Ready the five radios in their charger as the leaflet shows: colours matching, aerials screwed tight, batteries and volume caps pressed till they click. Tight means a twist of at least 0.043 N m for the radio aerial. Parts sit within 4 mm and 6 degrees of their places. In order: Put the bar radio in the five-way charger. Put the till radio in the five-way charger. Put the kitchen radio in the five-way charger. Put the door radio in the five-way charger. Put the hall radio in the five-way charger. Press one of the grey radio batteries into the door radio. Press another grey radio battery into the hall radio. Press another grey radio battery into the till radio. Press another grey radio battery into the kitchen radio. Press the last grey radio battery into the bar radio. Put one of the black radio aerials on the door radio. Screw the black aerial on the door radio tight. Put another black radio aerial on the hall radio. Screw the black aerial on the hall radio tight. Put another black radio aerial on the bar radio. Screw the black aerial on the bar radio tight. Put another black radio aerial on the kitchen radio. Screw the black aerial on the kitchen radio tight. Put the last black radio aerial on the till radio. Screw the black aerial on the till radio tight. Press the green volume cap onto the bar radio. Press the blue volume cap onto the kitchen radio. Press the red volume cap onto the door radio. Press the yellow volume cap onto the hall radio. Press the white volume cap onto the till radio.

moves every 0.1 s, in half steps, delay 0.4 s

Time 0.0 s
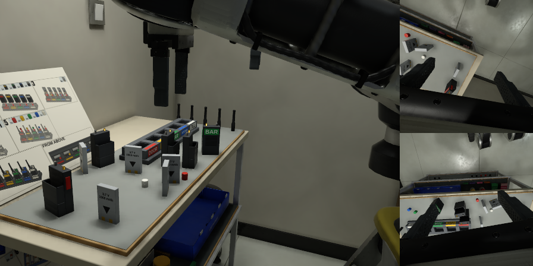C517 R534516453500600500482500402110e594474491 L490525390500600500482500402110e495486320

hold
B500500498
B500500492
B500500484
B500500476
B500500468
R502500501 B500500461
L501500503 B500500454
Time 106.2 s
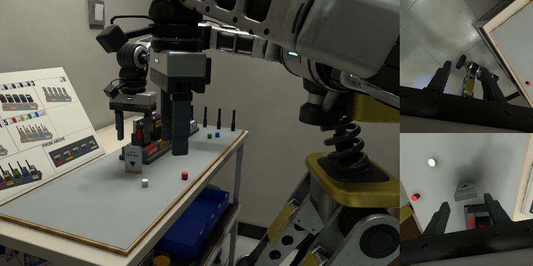C517 R459569463500600500402500521063e499499521 L493537362500600500468500595054e547502318

R500542500
R500522500
R500508500
hold
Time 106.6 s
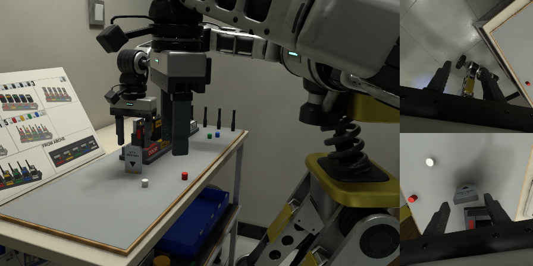C517 R459574463500600500402500520063e499502521 L493537362500600500468500595054e547502318

R500500500500500500460
R500500500500500500460
R500500500500500500460
R500500500500500500490
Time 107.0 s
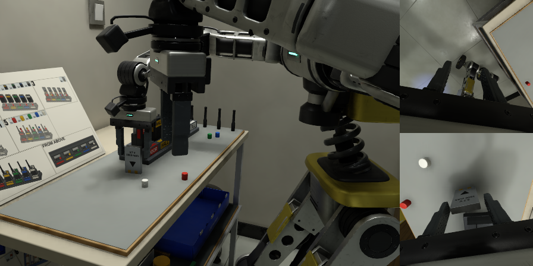C517 R459579463500600500402500520063e498505521 L493537362500600500468500595054e547502318

R500500500500500500490
R500500500500500500490
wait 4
R508476514500492500500
R517450528500482500500
R528432546500470500500
R535426562501460498500
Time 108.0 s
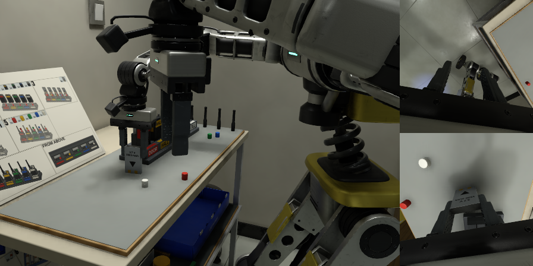C517 R459579463500600500402500520044e498505521 L493537362500600500468500595054e547502318

R537422573501452498500
R535424579500450500500
R530428586500446500500
R526434593501444498500e558476568
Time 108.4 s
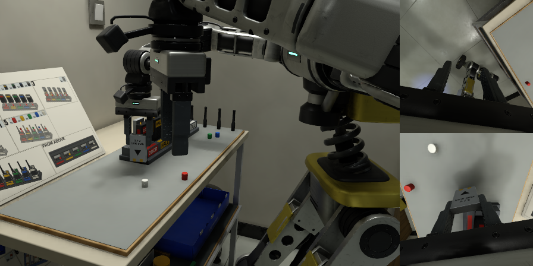C517 R464568470499600500400499504044e503498532 L493537362500600500468500595054e547502318

R517450598501440498500
R511466604501436498500
R502480610501434498500
R493486612500434500500
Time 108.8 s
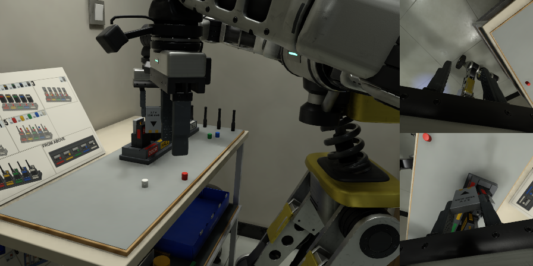C517 R470554485499600500404499471044e512493545 L493537362500600500468500595054e547502318

R485496605502438501500
R479506592503446499500
R482520566503460499500e517508513
R487532542502474501500e512508509
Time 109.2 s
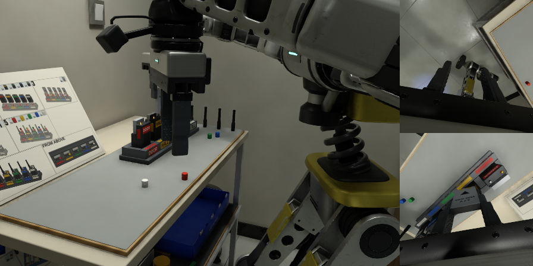C517 R473546507500600499428499431044e525493558 L493537362500600500468500595054e547502318

R492544521e503510503
R498548506500496500500
R500530500
R500510500
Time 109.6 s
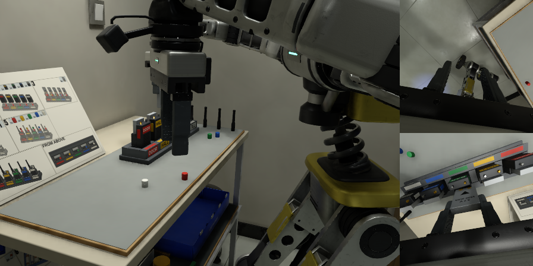C517 R470547527501600500459500409044e532496563 L493537362500600500468500595054e547502318

hold
hold
hold
R503502497
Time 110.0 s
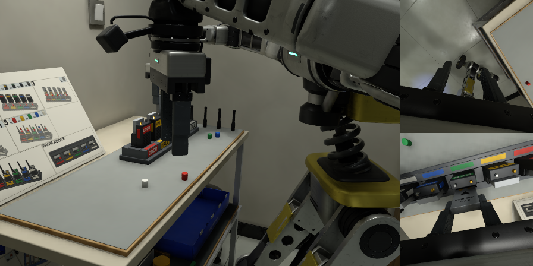C517 R469556530500600500465500406044e532498564 L493537362500600500468500595054e547502318

R506506496
R508508496
R505508498
R503510499
R500512500
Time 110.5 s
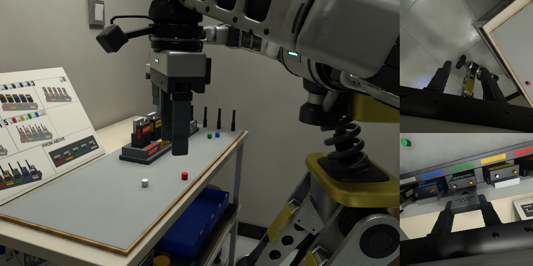C517 R469556529500600500465500406044e532499564 L493537362500600500468500595054e547502318

R500512500
R500510500
R500510500
R500512500
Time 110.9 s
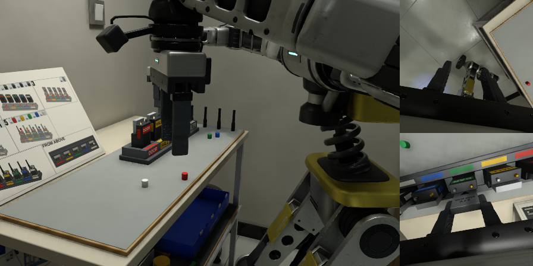C517 R470558529500600500465500406044e533499564 L493537362500600500468500595054e547502318

R500512500
R500512500
R500510500
R500512500
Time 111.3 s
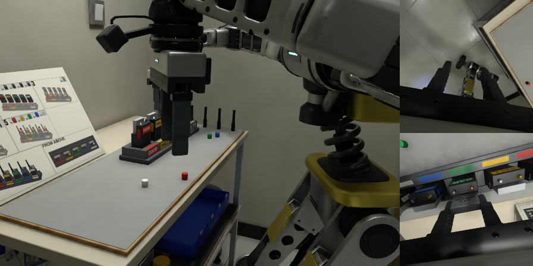C517 R470561529500600500465500406044e533500564 L493537362500600500468500595054e547502318

R500516500
R500518500
R500514500
R498516499
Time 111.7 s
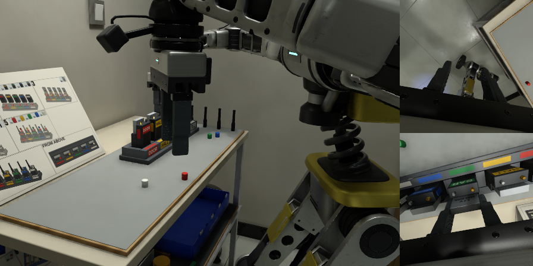C517 R470563529500600500465500406044e532501564 L493537362500600500468500595054e547502318

R498520499
R500524500
R500526500
R500520500
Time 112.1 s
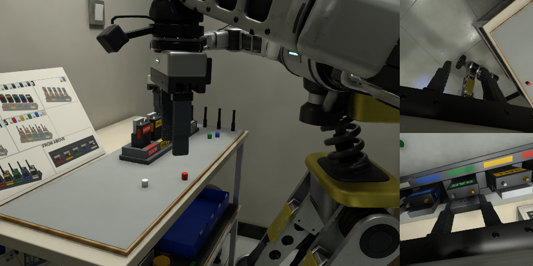C517 R470564529500600500465500406044e532501564 L494537362500600500468500595054e547502318

R500520500
R498520499
R498520499
hold
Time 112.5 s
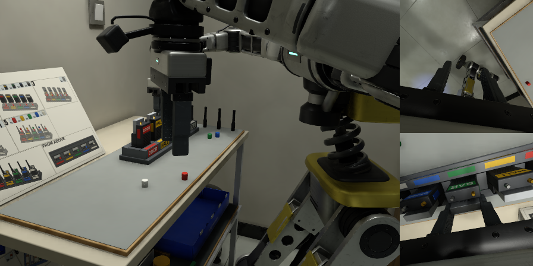C517 R470567529500600500465500406044e532502564 L494537362500600500468500595054e547502318

R500518500
R500512500
R500508500
R500504500
R498502499
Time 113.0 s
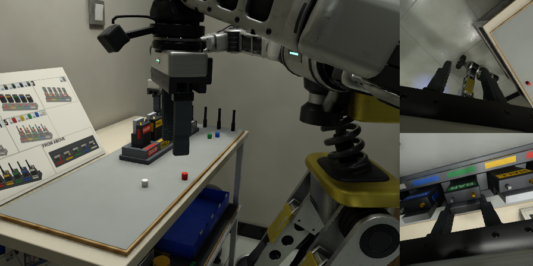C517 R470568529500600500465500406044e532503564 L494537361500600500468500595054e547502318

hold
hold
R500500500
hold
hold
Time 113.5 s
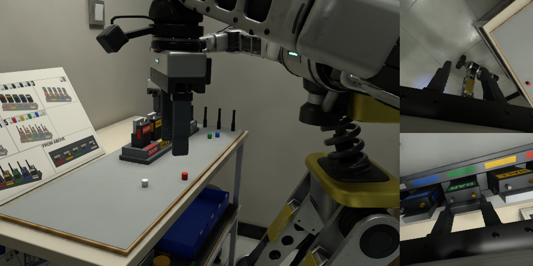C517 R470568529501600500465500406044e532503564 L493537362500600500468500595054e547502318

hold
R500500500500500500510
hold
hold
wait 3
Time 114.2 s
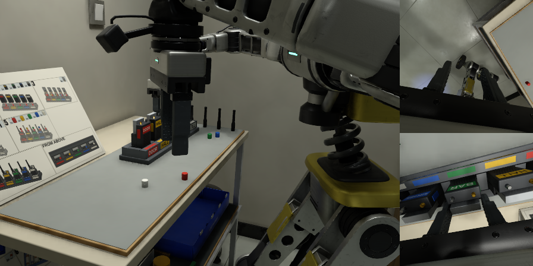C517 R470568529500600500465500406054e532503564 L493537362500600500468500595054e547502318

R500474500
R499450502
R502444507
R503452516500502500500
R505470538500508500500
R508488560500514500480
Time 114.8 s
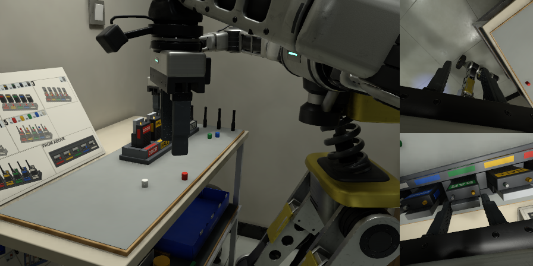C517 R470564529500600500465500406054e532502564 L493537362500600500468500595054e547502318

R512500583500520500500
R515504599500522500500
R516506608501524498500
R517508611501524498500
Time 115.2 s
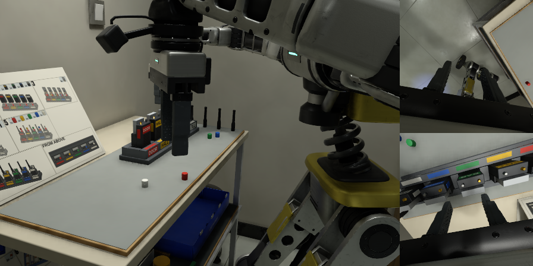C517 R471556535500600500461500408054e535500566 L493537362500600500468500595054e547502318

R515512610500524500500
R515516610502524501500
R516518608502524501500
R514520605502524501500e508500501
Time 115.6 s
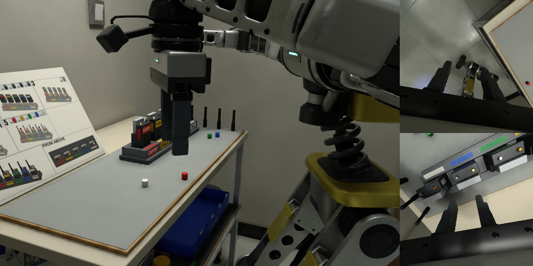C517 R474556556501600499446500416034e544502570 L493537362500600500468500595054e547502318

R515520597502522501500
R511520585500518500500
R509528561500512500500
R504530536502508501500
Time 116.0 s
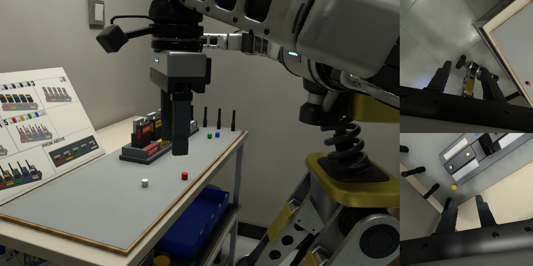C517 R478561583500600500430500428034e549504572 L493537362500600500468500595054e547502318

R501520515
hold
hold
hold
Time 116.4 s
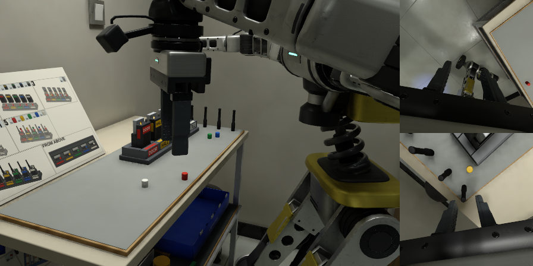C517 R480565596500600499424500435034e548505571 L493537362500600500468500595054e547502318

R500524500
R502550501
R502570501
R500576500
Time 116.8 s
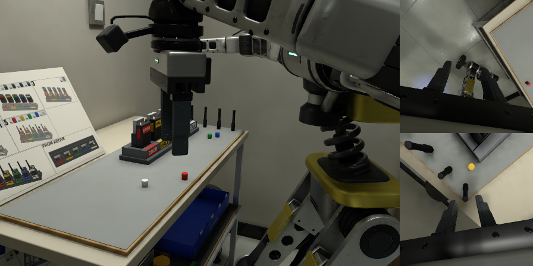C517 R480567597500600500423500436034e547505571 L493537362500600500468500595054e547502318

R500564500
R500546500
R500524500
R500508500
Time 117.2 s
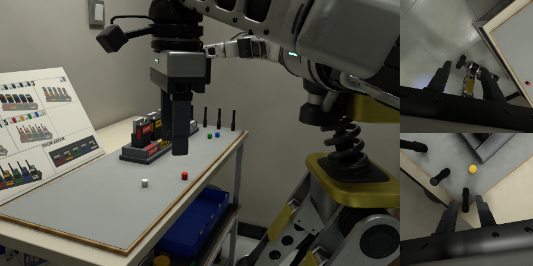C517 R481578597500600500423500436034e546508571 L493537362500600500468500595054e547502318

hold
R500498500500500500466
hold
R500500500
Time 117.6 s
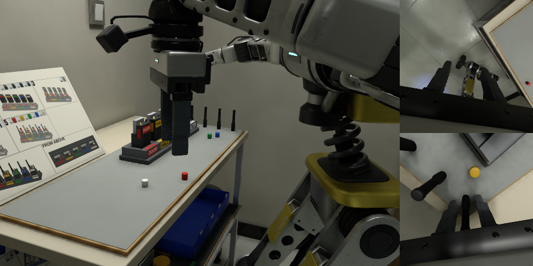C517 R481587597500600500423500436034e544511570 L493537362500600500468500595054e547502318

hold
hold
hold
R500476496
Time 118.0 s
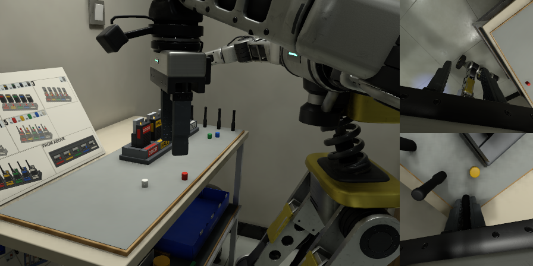C517 R481586597500600500423500436014e544511570 L493537362500600500468500595054e547502318

R498452489500496500500
R493444468499490502500
R492450448500482500500
R487454425501474498500
R483452406498468499500e503482499
R482450399498466499500
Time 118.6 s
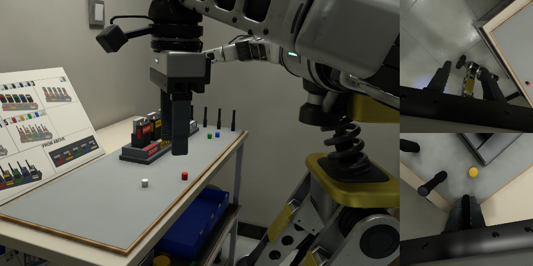C517 R480582596500600500424500435014e546509571 L493537362500600500468500595054e547502318

R482450398498466499500
R482452398500466500500
R482450399500466500500
R482452399498466499500
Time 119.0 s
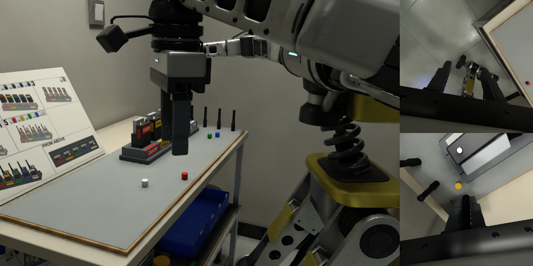C517 R477571581500600500437500423014e548506571 L493537362500600500468500595054e547502318

R480454397498466499500e460474481
R481464395500466500500e453476476
R482476393500464500500e450484473
R481488389498462499500e442486466
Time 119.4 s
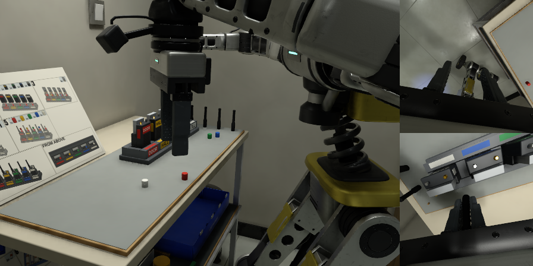C517 R473560559500600500458500409014e545503570 L493537362500600500468500595054e547502318

R479492388500462500500
R479494388500464500500
R479494388500464500500
R479494388498462499500
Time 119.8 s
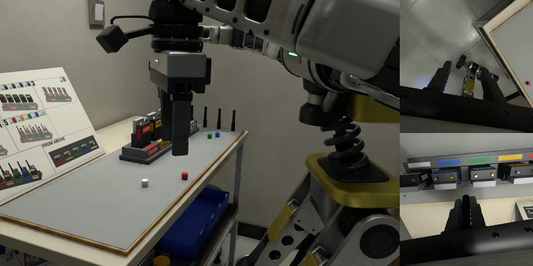C517 R469552536500600500483500401014e535499565 L493537362500600500468500595054e547502318

R481494391498462499500
R483496400500466500500e450486439
R484500415499472502500
R488508440499480502500
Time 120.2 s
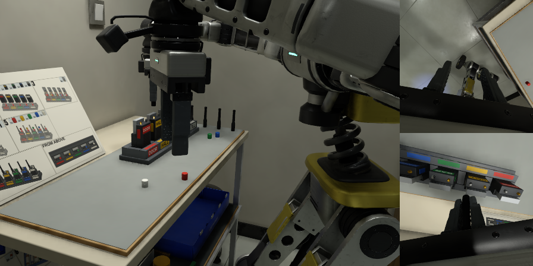C517 R465551512500600501511501401014e522496556 L493537362500600500468500595054e547502318

R492520463500488500500
R497516484500494500500
R500506496
hold
